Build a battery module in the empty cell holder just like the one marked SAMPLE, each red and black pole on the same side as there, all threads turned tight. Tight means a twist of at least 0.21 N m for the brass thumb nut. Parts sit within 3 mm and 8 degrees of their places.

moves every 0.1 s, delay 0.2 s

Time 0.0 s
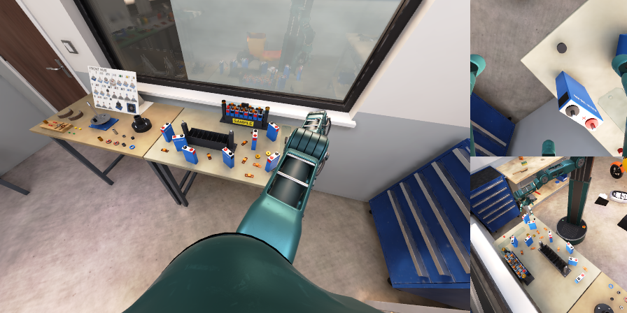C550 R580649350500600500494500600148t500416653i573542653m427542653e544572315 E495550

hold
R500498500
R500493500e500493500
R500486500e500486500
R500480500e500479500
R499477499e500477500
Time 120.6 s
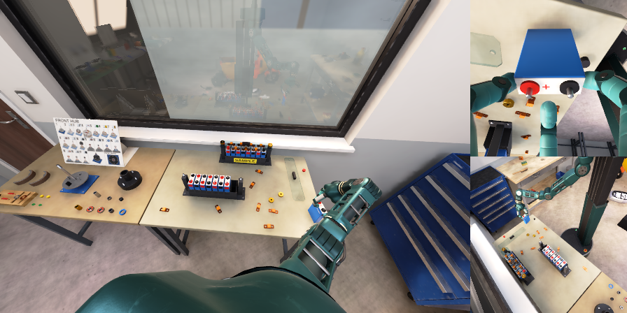C546 R597670333465594496464483408049t500455652i541524652m494503641e559620279 E534546

R488483513501476492500
R483488518501466489500
R479495523501458487500
R476500527502452486500
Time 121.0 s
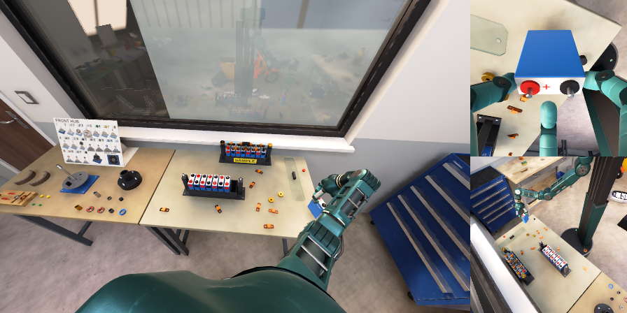C546 R595664336474596490482485403049t500456652i541524652m494503641e557619283 E534546

R475502528503450485500
R475502528504450486500
R475501529505450487500
R476501530506450487500
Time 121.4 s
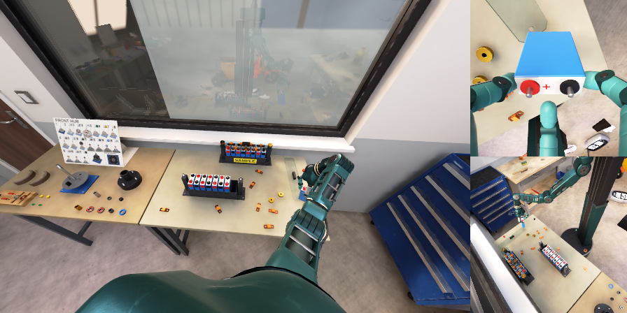C546 R586664347505599485546484412049t500456652i541524652m494503641e550618291 E534546

R475501530508450487500
R474501530509450488500i460478484m501500500
R473500529510450488500i460478484
R473498529511451488500i460478484
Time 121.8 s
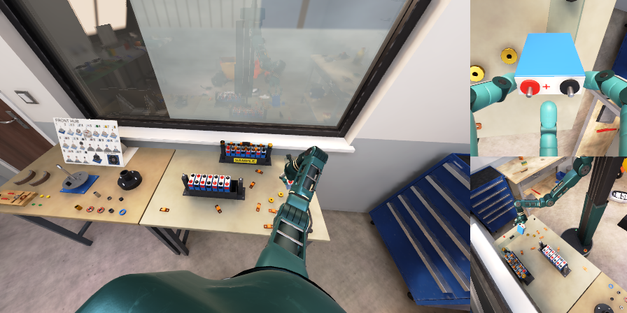C546 R576665361529595507590475466049t500456652i541524652m494503641e541619296 E534546

R472495527513451488500i459478484
R470494525514450488500i459478484
R469491522514450488500i459478484
R469487519515451488500i459478483
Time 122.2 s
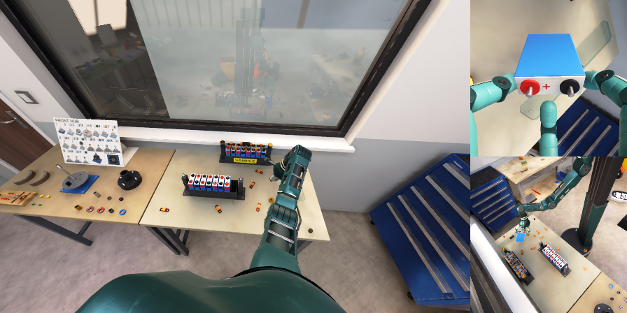C546 R566665374529587539589460523048t500456652i541524652m495503641e535621297 E534546

R467485515514451487500i459478483
R466482511513452486500i459478483
R465479507513451485500i459479483
R465477503513452484500i459479483
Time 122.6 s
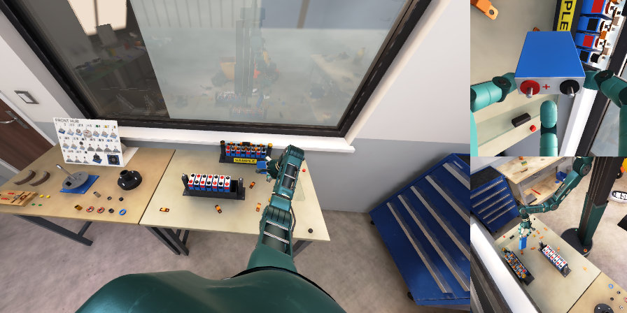C546 R550660385498571571535434567048t500456652i541524652m495503641e532623297 E534546

R465475499513452483500i459479483
R464474496512452483500i459479483
R464474493512452482500i459479483
R464474491514452482500i459479483
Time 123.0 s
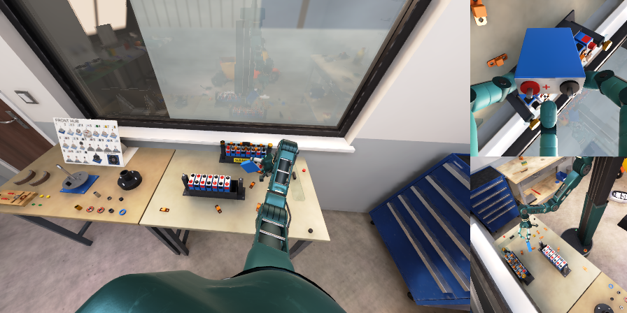C546 R533650387462563568468422554048t500456652i541524652m495503641e528622299 E534546

R465477487514453482500i459479483
R465479484515454482500i459479483
R468483481515454482500i459479483
R470488479514454482500i459479483
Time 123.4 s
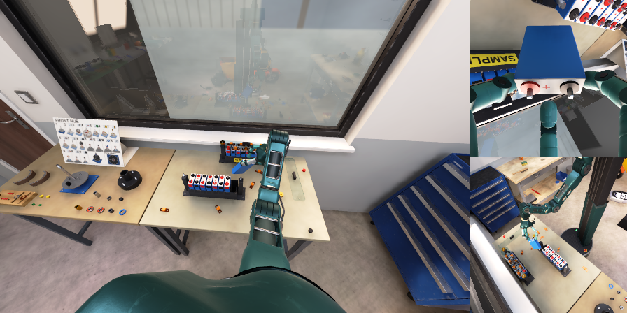C546 R517640383439567542425433499048t500456652i541524652m495503641e524621302 E534546

R476493479512459483500i459479483
R482496481511464486500i459479483
R488498485508474490500i459479483
R493499490505485494500i459479483
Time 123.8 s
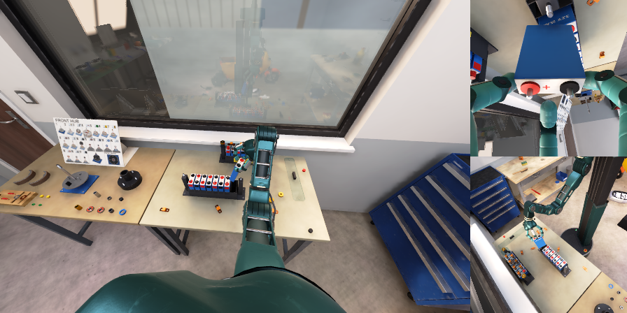C546 R504635374440579515432461437048t500456652i541524652m495503641e517622302 E534546

R497499495502493497500i459479483
Ri459479483
Ri459479483
Ri459479483
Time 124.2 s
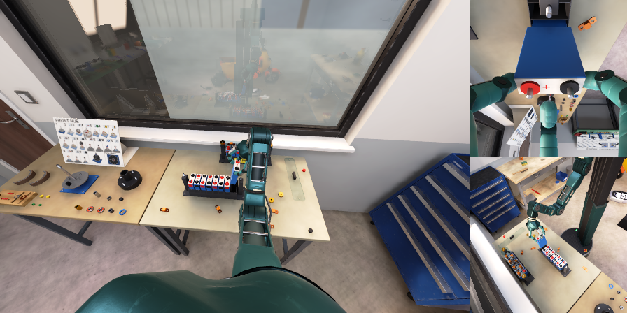C546 R500635369447584507449474418048t500456652i541524652m495503641e515624301 E534546

R501499500i459479483
R502504500499500500500i459480483
R502510501498500500500i459480483
R501516500i458480483
